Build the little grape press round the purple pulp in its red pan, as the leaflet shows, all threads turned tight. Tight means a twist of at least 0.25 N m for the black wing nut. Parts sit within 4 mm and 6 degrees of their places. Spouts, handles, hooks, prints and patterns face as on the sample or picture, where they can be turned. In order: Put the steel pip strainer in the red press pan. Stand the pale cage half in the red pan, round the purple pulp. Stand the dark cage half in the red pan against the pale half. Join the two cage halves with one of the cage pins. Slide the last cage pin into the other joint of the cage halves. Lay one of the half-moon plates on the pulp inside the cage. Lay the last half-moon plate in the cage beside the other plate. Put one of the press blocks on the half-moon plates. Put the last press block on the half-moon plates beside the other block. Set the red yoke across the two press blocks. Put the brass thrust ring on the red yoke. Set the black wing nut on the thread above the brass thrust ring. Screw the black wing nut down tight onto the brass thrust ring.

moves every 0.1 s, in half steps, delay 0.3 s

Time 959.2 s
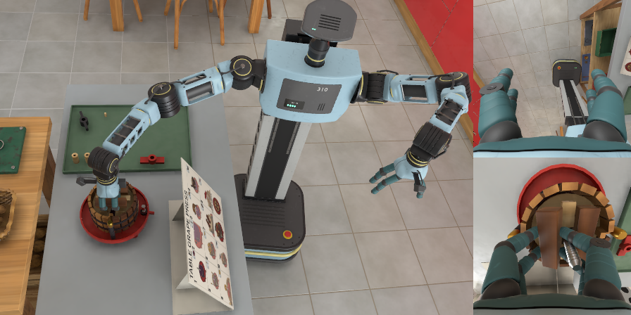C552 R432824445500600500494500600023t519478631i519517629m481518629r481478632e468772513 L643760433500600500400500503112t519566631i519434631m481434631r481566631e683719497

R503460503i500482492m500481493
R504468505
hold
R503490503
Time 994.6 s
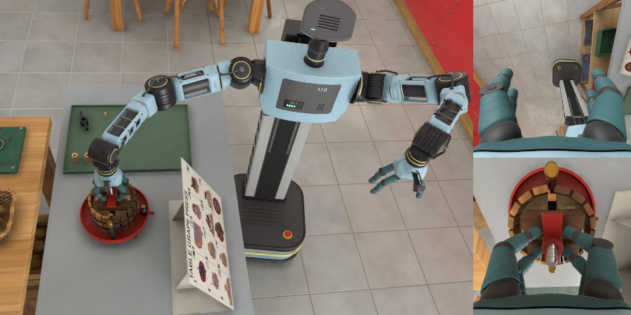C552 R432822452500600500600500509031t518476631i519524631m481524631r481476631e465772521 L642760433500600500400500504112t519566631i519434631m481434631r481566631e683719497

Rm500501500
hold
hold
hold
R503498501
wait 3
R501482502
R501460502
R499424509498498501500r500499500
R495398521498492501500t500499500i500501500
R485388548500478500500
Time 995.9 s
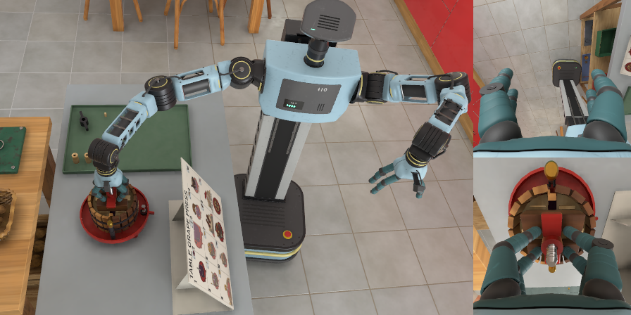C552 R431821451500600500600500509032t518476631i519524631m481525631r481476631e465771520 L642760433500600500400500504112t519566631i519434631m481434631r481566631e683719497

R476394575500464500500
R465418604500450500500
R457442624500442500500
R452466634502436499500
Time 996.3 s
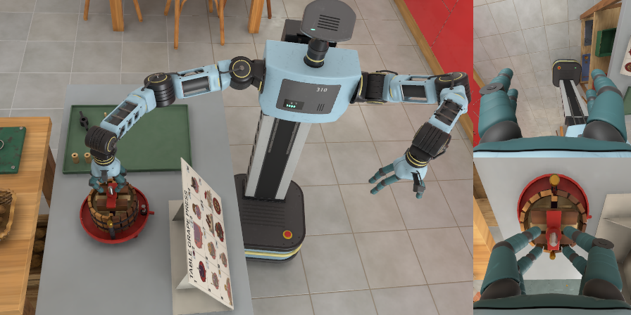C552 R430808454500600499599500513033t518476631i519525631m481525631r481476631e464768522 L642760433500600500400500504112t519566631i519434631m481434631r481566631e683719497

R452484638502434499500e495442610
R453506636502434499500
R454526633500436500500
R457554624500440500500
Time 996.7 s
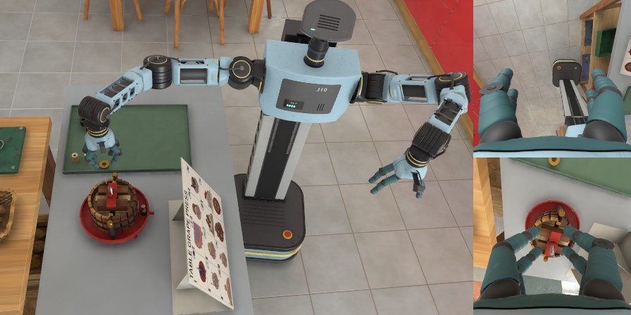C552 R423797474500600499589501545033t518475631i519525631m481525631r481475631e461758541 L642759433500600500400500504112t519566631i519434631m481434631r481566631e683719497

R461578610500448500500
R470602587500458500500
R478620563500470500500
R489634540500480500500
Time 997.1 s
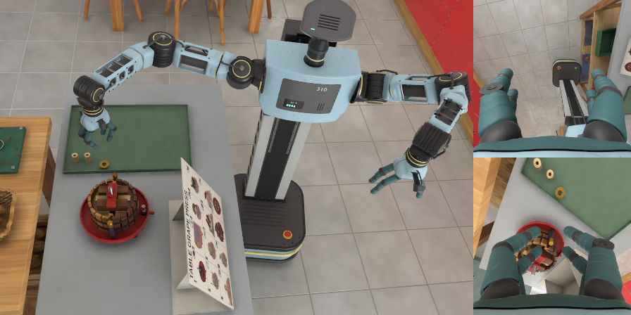C552 R416801492500600499571501571033t518475631i519525631m481525631r481475631e463752553 L642760433500600500400500503112t519566631i519434631m481434631r481566631e683719497

R495638523
R500632513
R503618508
R501592504501500502500
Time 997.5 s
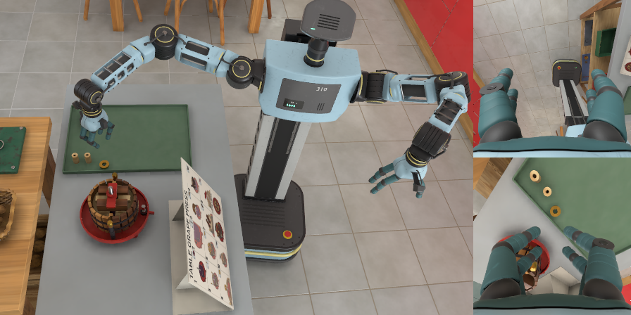C552 R412822504501600499555500584033t518475631i519525631m481525631r481475631e464751558 L642760433500600500400500503112t519566631i519434631m481434631r481566631e683719497

R503564501
R501536502
hold
hold
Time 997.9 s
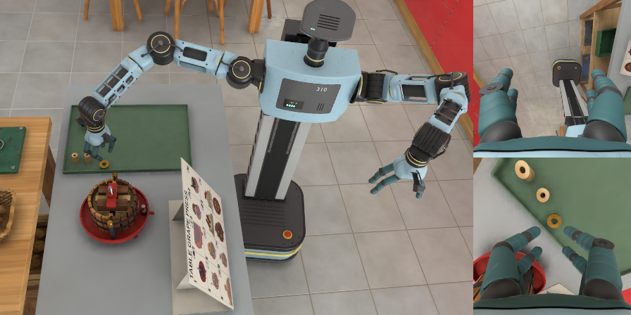C552 R412840505501600500554500584033t518475631i519525631m481525631r481475631e462755553 L642760433500600500400500504112t519566631i519434631m481434631r481566631e683719497

hold
hold
hold
hold
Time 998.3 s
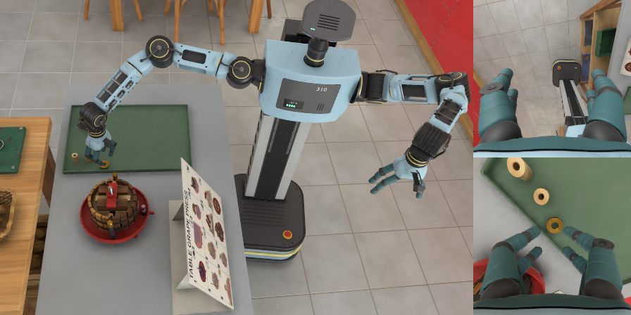C552 R412844505501600500554500584033t518475631i519525631m481525631r481475631e462756552 L642760433500600500400500504112t519566631i519434631m481434631r481566631e683719497

hold
R503480503
R503466503500496500500e502494512
R503458503500482500500e504494518
R502462506500466500500e504498518
R501484508500448500500
R501506508500438500500
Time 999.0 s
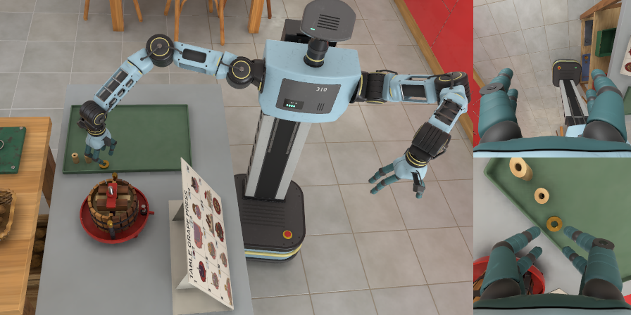C552 R412840505500600500552500586033t518475631i519525631m481525631r481475631e463755554 L642760433500600500400500504112t519566631i519434631m481434631r481566631e683719497

R501524508500434500500
R501530508501440502500
R503526508501452502500
R502518506499466503500
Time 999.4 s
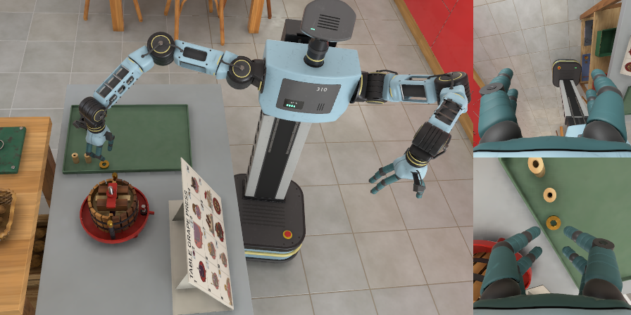C552 R412840506501600500524500597033t518475631i519525631m481525631r481475631e463755555 L642760433500600500400500504112t519566631i519434631m481434631r481566631e683719497

R501510504500480500500
hold
hold
hold
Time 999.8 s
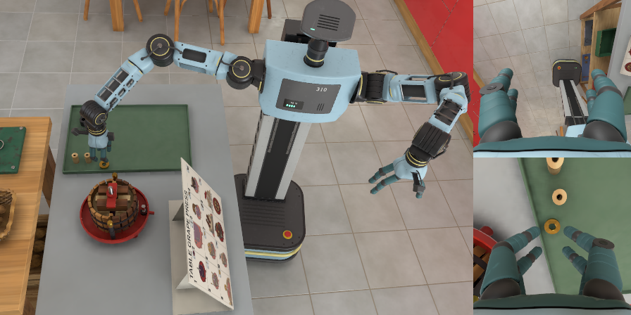C552 R412843507500600500501500600033t518475631i519525631m481525631r481475631e462756554 L642760433500600500400500504112t519566631i519434631m481434631r481566631e683719497

R503498503
hold
hold
hold
hold
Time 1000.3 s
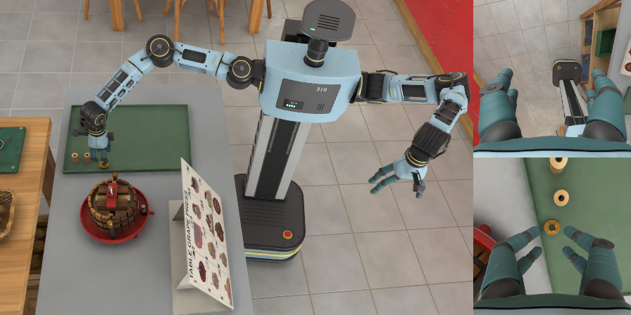C552 R412844507500600500500500600033t518475631i519525631m481525631r481475631e462756554 L642760433500600500400500504112t519566631i519434631m481434631r481566631e683719497

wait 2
R503514501498500501500t500504500i500496500m500495500r500505500
R503530501
R501550502t500504500i500496500
R500560500t500504500i500496500m500495500r500505500
R501556502t500504500i500496500m500495500r500505500
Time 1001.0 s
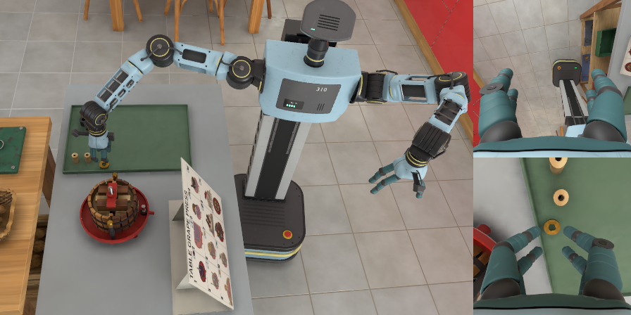C552 R412845507500600500500500600030t518477631i519523631m481523631r481477631e462756554 L642760433500600500400500504112t519566631i519434631m481434631r481566631e683719497

R503544501t500504500i500496500
R501524502t500501500i500499500m500499500r500501500
R503512501t500504499i500494498m500493498r500507498
Rt500501500i500498500m500499500r500501500
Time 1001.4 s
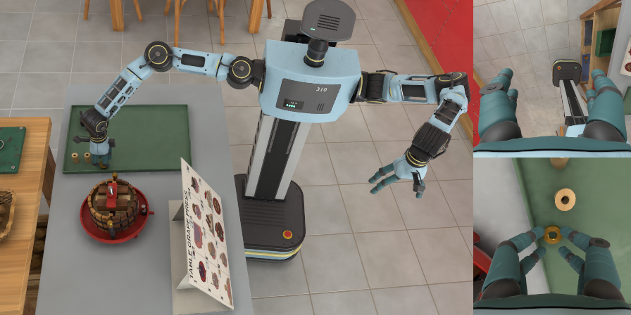C552 R411855507500600500500500600020t518483631i519518631m481517631r481483631e462760549 L642760433500600500400500504112t519566631i519434631m481434631r481566631e683719497

Rt500503499i500494498m500494498r500506498
Rt500498501i500502501m500502501r500498501
Rt500499501i500501501
Rt500503501i500498501m500498501r500502501
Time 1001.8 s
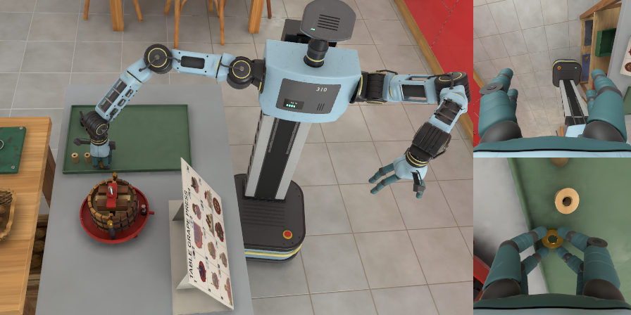C552 R412856507500600500500500600014t518485631i519514630m481513630r481487630e461760549 L642760433500600500400500504112t519566631i519434631m481434631r481566631e683719497

Ri500497501
Rt500505500i500496500m500496500r500504500
Rt500505500i500496500m500495500r500505500
Rt500506500i500495500m500495500
Rt500506500m500495500r500505500
Rt500501500i500498500m500499500r500505500
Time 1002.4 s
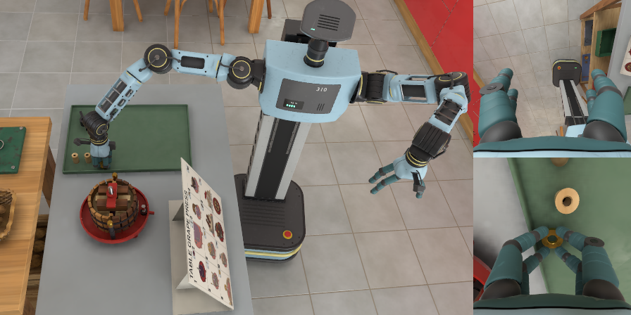C552 R412856507500600500500500600008t518488631i519512631m481511631r481489631e461760549 L642760433500600500400500504112t519566631i519434631m481434631r481566631e683719497

Rt500505497i500493497m500492497r500507497
Rt500510495i500485493m500485493r500513493
Rt500513493i500480489m500480489r500519489
hold
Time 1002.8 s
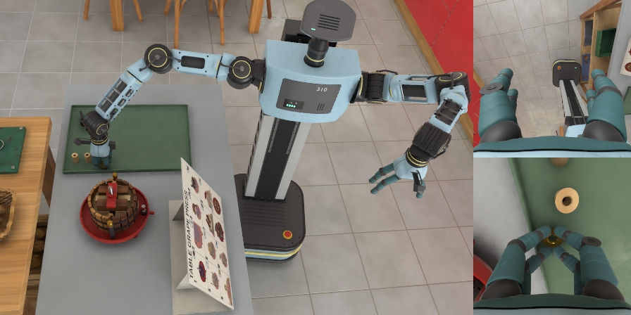C552 R412856507500600500500500600003t519491632i519511632m481510632r481492632e461760549 L642760433500600500400500504112t519566631i519434631m481434631r481566631e683719497

hold
R503488501
R502472499
R499444492500502500500
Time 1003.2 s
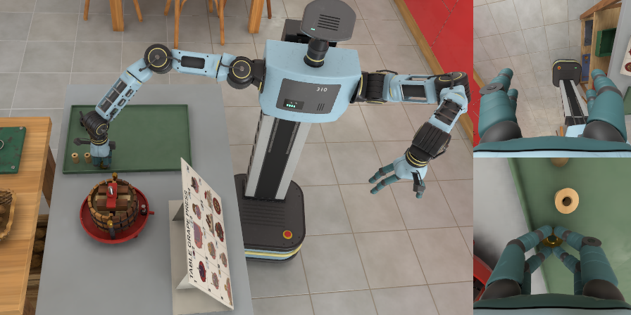C552 R412856507500600500500500600002t520493631i519510631m481509631r481492631e461760549 L642760433500600500400500504112t519566631i519434631m481434631r481566631e683719497

R498420477500506500500
R493404451500510500500
R489398427500514500500
R486402407500518500500
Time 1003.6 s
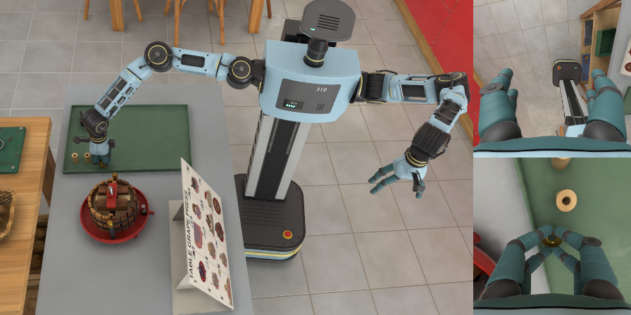C552 R411851506500600500500500600000t521494630i519510631m481508631r481492631e462759550 L642760433500600500400500504112t519566631i519434631m481434631r481566631e683719497

R488408396500520500500
R495410391500522500500
R506410392500524500500
R521408393498524501500
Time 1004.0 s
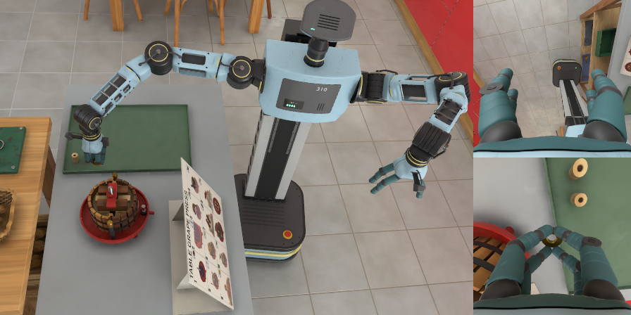C552 R409836494500600500508500600000t521494630i519510631m481507631r481492631e461759548 L642760433500600500400500503112t519566631i519434631m481434631r481566631e683719497

R535408396498524501500
R551408403501524502500
R563410408501524502500
R576412416500522500500e514486444 Le496500495
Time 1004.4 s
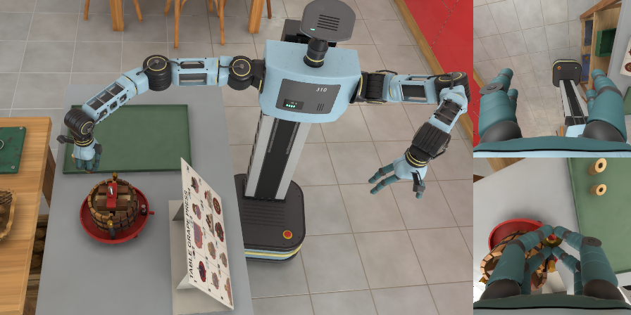C552 R410820475500600499522500598000t521494630i519510631m481507631r481492631e462764532 L642760433500600500400500504112t519566631i519434631m481434631r481566631e683719497

R584418421500522500500
R587434429500520500500
R582458437500518500500
R560486455500514500500
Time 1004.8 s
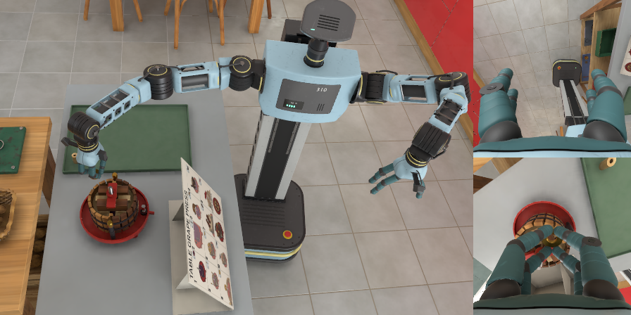C552 R420806460500600500534500594000t521494630i519510631m481507631r481492631e464762523 L642760433500600500400500504112t519566631i519434631m481434631r481566631e683719497

R537508474
R518514491
R508510499
hold
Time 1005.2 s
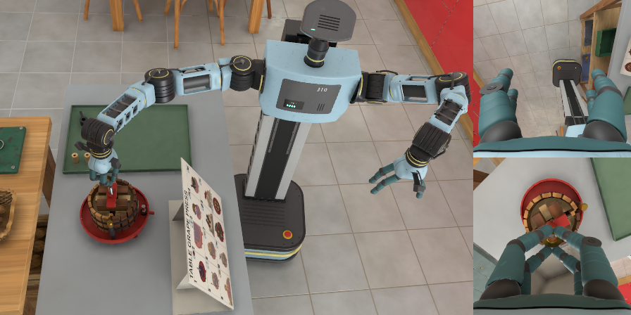C552 R431802452499600500542500591000t521494630i519510631m481507631r481492631e465762519 L642760433500600500400500504112t519566631i519434631m481434631r481566631e683719497

hold
hold
hold
hold
hold
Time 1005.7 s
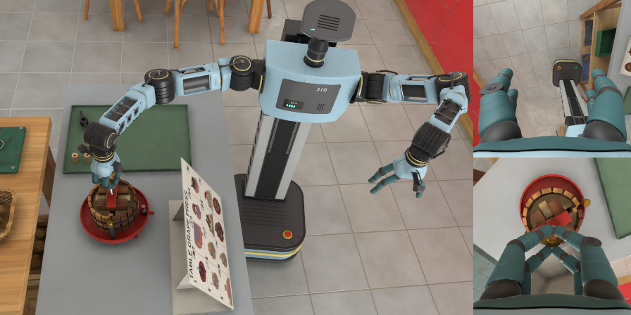C552 R431804451500600500542500591000t521494630i519510631m481507631r481492631e465762519 L642760433500600500400500504112t519566631i519434631m481434631r481566631e683719497

R505508502
R505516502498500501500
R505524502
R503526503
R503526503
R503526503
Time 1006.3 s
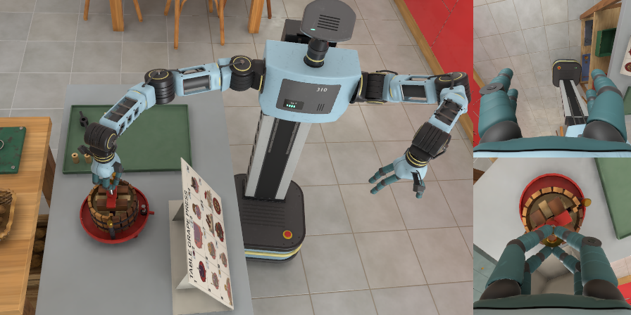C552 R432805451500600500542500591000t521494630i519510631m481507631r481492631e465763519 L642760433500600500400500504112t519566631i519434631m481434631r481566631e683719497

R503526503
R503524501
R503522501
R503520501
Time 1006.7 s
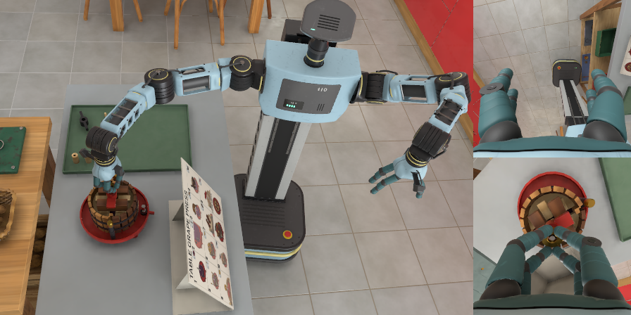C552 R432809451500600499542501591000t521494630i519510631m481507631r481492631e465764521 L642760433500600500400500504112t519566631i519434631m481434631r481566631e683719497

hold
R503506503
hold
hold
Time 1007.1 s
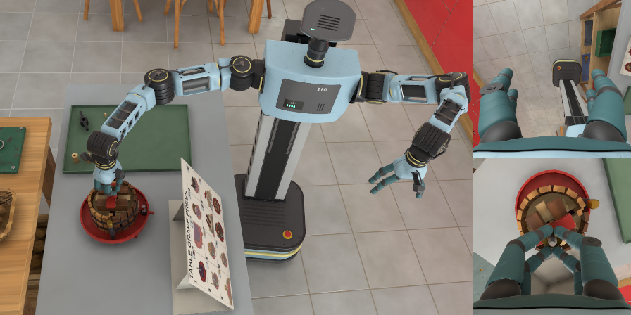C552 R432814451500600499542501591000t521494630i519510631m481507631r481492631e464765521 L642760433500600500400500504112t519566631i519434631m481434631r481566631e683719497

hold
Rt499509496i500483492m500484492r500517491
Rt499501498i500492495m500494496r500507495
Rt499492501i500503499m500505500r500495499
R503498501t499489501i500507500m500510501r500491500
Rt499489502i500508501m500512502r500490501
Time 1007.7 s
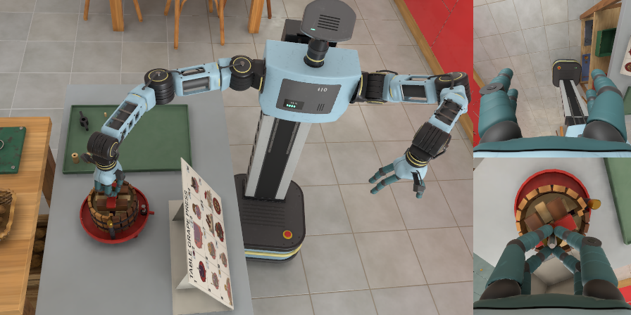C552 R432814451499600499542501591000t521494630i519510631m481507631r481492631e464765521 L642760433500600500400500504112t519566631i519434631m481434631r481566631e683719497

Rt498495501i500506501m500508501r500493501
Ri500502500m500503500r500498500
hold
hold
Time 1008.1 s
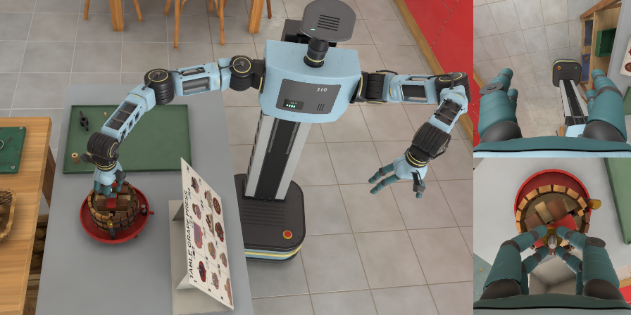C552 R432814451500600499542501591015t520484631i519515631m481514631r481485631e464765521 L642760433500600500400500504112t519566631i519434631m481434631r481566631e683719497

hold
R503480503t500498500i500502500m500502500r500498500
R503456503
R503418503
R503386501
R503372501
